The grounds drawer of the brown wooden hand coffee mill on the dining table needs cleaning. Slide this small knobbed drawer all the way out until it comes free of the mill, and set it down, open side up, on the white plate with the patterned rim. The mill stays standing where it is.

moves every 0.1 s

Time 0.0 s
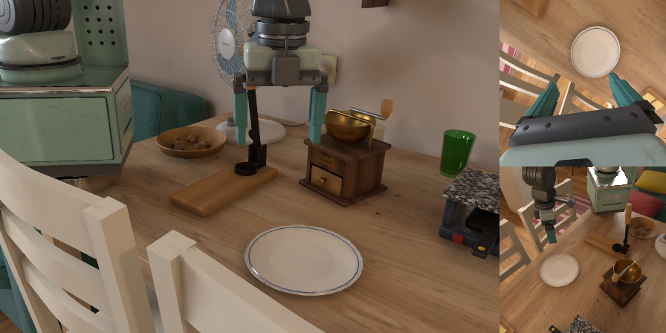C525 R512559396500600500599500511094e452458433

hold
R501501502501502500500
R502503505503505499500
R503508511505509497500
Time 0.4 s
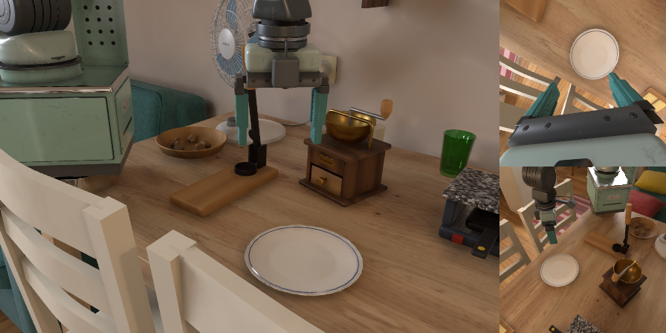C525 R512560398501600503600499506094e452459433

R504512518508513496488
R506515526511519495500
R508519532514524494488
R509522537516527493500
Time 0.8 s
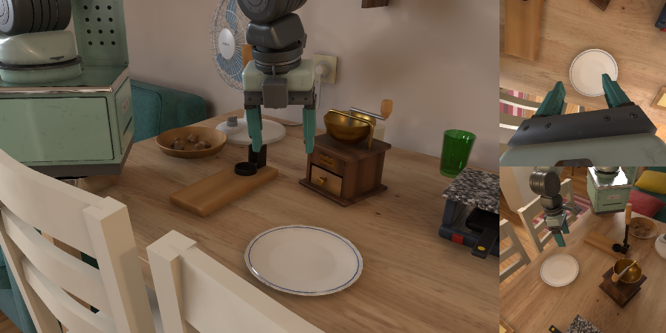C525 R515568410513597519596492474070e452460431

R509524540517528493485
R509525543517527493500
R511528548517528492484
R512529547515525493500
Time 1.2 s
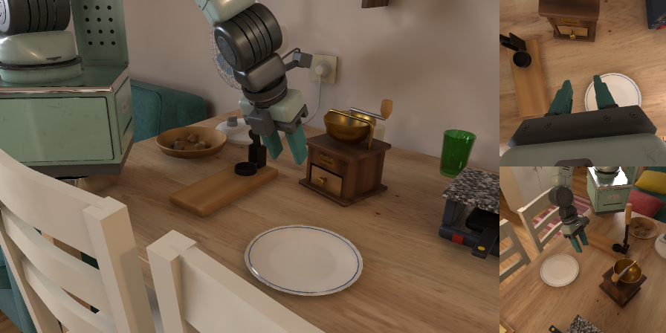C525 R520579429534588533576495435040e451463425

R513530545513522494500
R514528539509516496500
R514524531505509497500
R513519523503504498500
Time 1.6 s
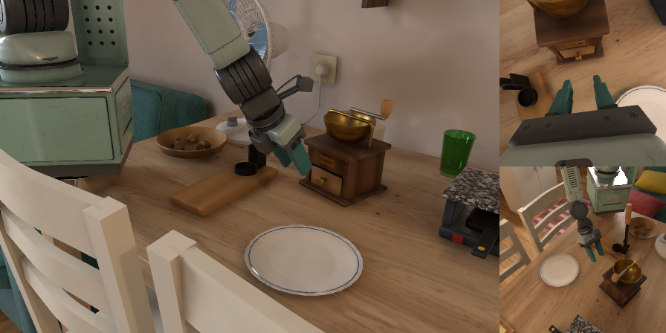C525 R525591445545582535561500421040e452475415

R511513514
R508509509
R505505504
R503503502
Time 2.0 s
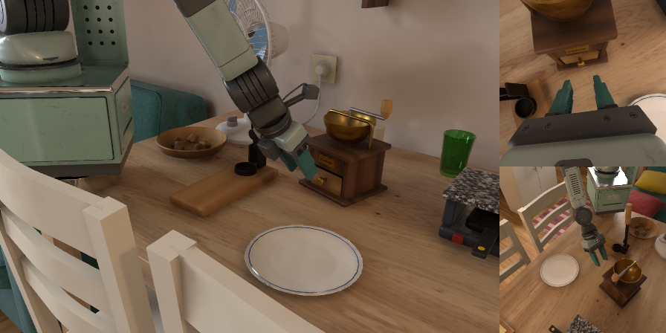C525 R528594449546582535561500421040e455480415

hold
hold
hold
R504504503
R508510507
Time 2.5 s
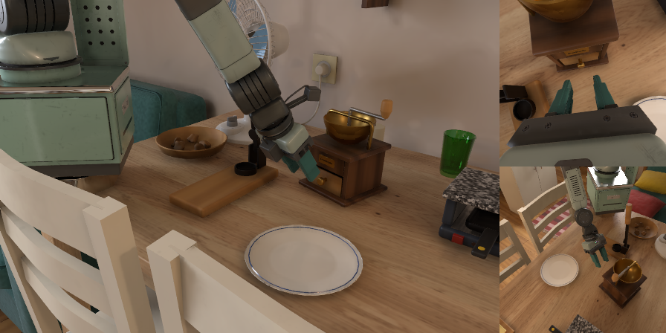C525 R530596450546582535561500421040e456481415

R513517511
R518522513
R519521515
R518516514
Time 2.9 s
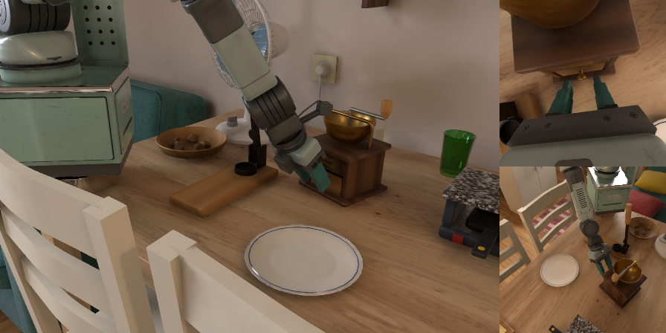C525 R537604455546582535561500421040e463490419

R514510510
R508505506
R504502503
hold
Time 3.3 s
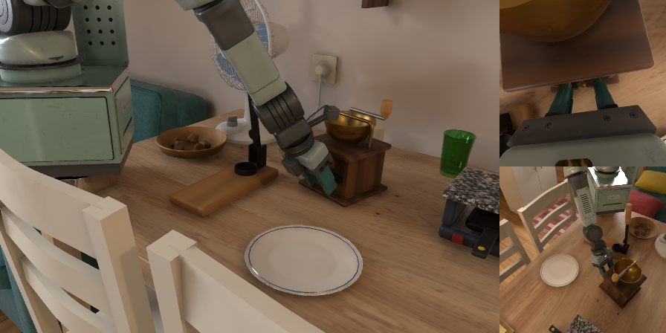C525 R540607458546582535561500421040e467493422

R501499501
R501499501500500500460
hold
hold
hold
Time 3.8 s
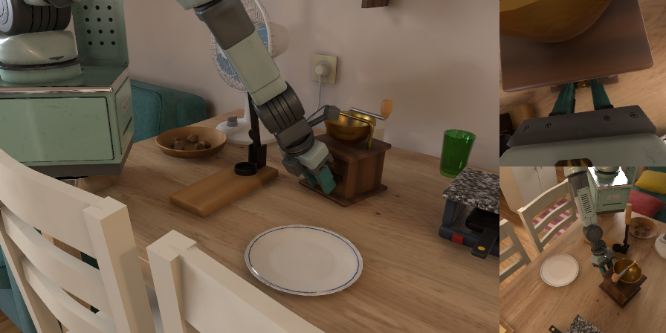C525 R540607458545582535561500421025e467493423

hold
hold
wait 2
R496499498
R491499494
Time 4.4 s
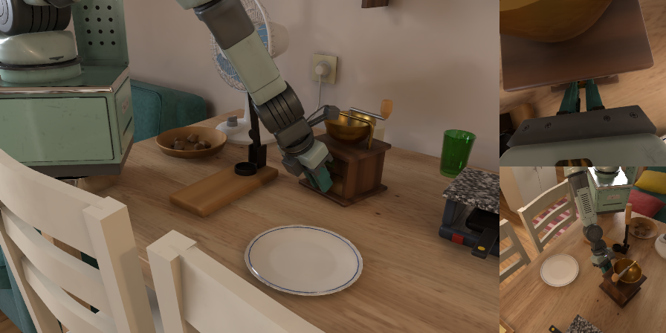C525 R540606457545582535561500421016e467493422

R484499487
R478500483
R475499481
R474499481
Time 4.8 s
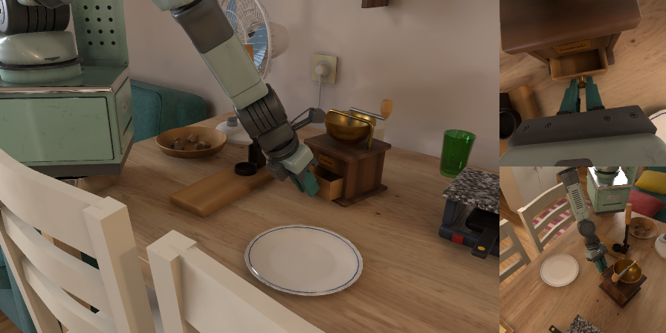C525 R531606451546582535561500421016e459492413

R473499479
R473500479
R474499480
R476497481
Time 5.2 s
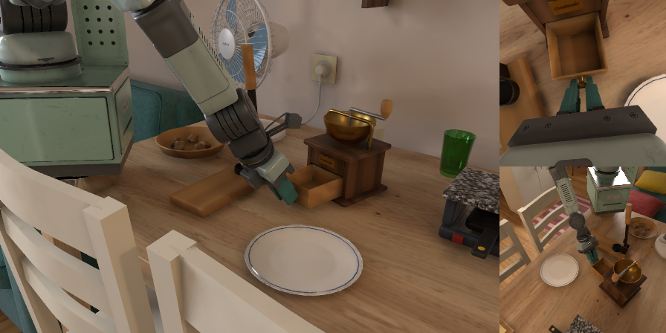C525 R519606442546582535561500421016e448491403

R481491482
R486485484
R492484487
R496486492
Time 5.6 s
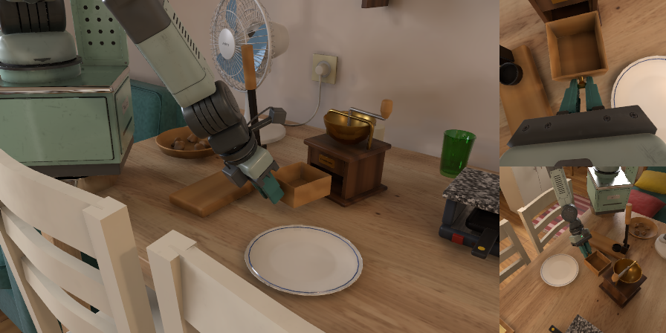C525 R513601435546582535561500421016e442485401

R499492496
R500498499
hold
hold
R500499494500501500500
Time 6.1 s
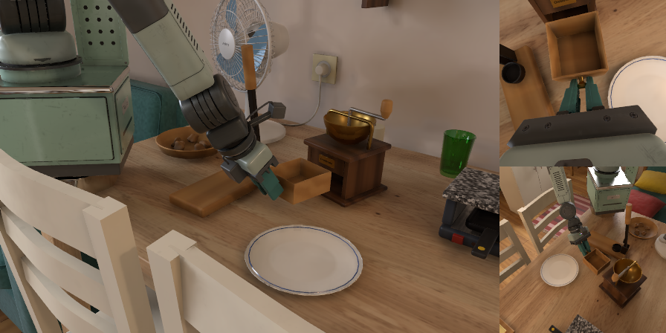C525 R513599434545582535561500421016e442483402

R499498487500502500500
R499498478500504500500
R498497471500506500500
R498497461500507500500
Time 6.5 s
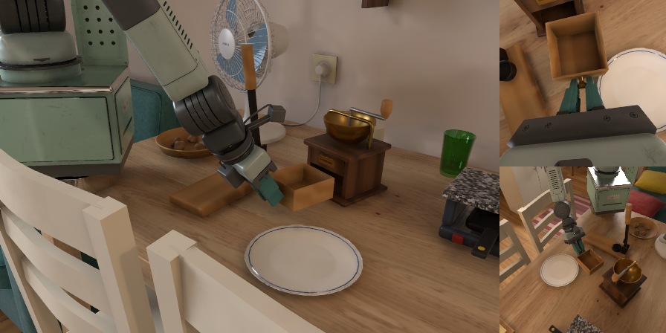C525 R512598424547582532556500417016e439481401

R498497454500508500500
R497499451500508500500
R496501450500507500500
R497506457500505500500
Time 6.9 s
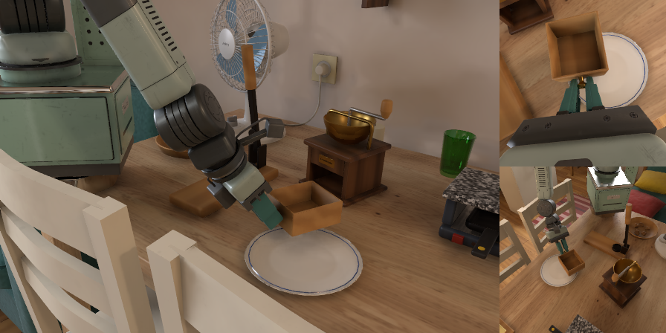C525 R511597403550582527546500411016e437482399

R498510465499503500500
R499515476499502499500
R499518486
R499517493
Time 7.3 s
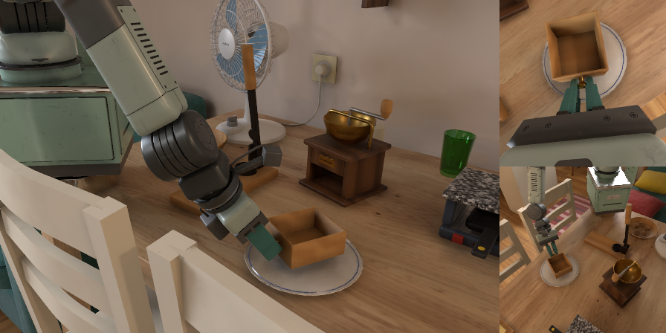C525 R510604392552582525543500410016e437489396

R500513497
R500508499
R500505500
hold
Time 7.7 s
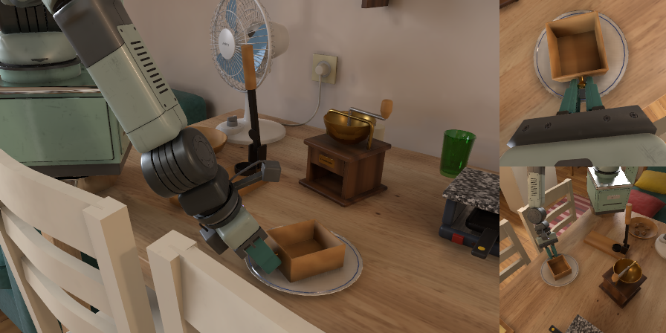C525 R510608391552582524543500410016e437493395

hold
hold
R500500500500500500510
hold
hold
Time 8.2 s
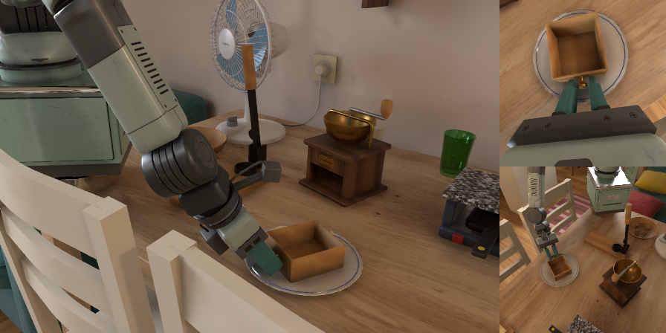C525 R510608391552582524543499410026e437493395

hold
R498497499500500500505
R495491498
R491480495500500500540
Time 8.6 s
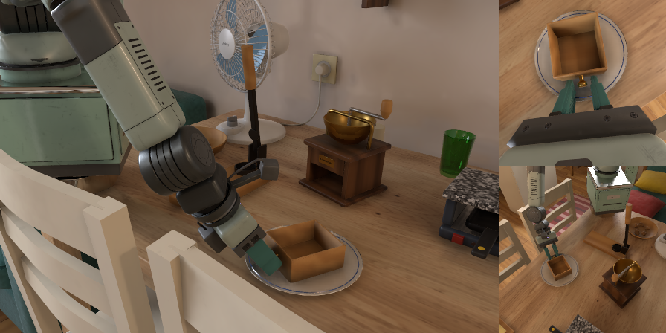C525 R509606391552582524543499410031e436491395

R487469494500500500540
R486461494500500501540
R486457494501500501535
R489460495
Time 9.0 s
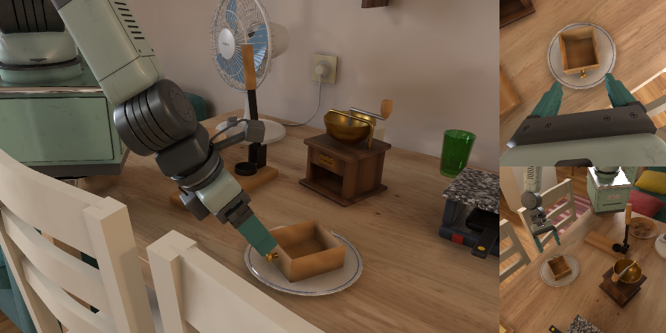C525 R503590388551582524543500410088e431476399

R493470496
R496481498
hold
R500499500
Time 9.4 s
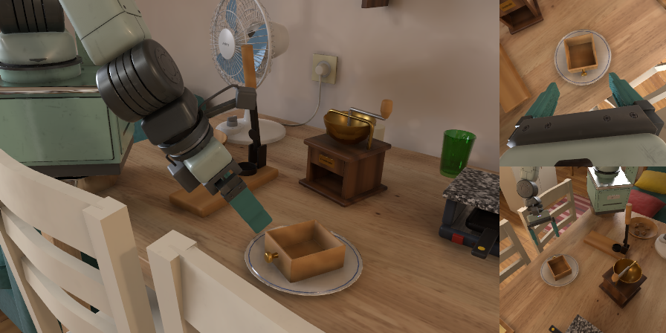C525 R501581387551582525543500410094e429470402

hold
hold
hold
hold
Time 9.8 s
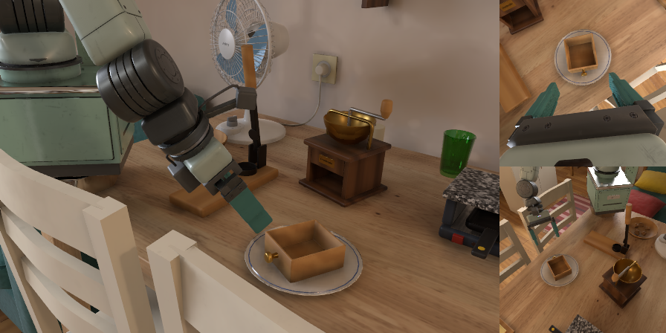C525 R501581387551582525543500410094e429470402

hold
hold
hold
hold
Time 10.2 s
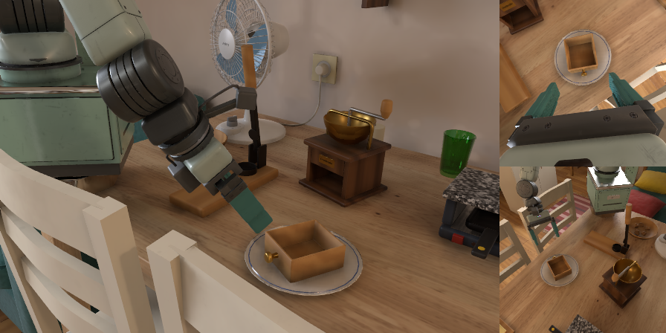C525 R501581387551582525543500410094e429470402

done
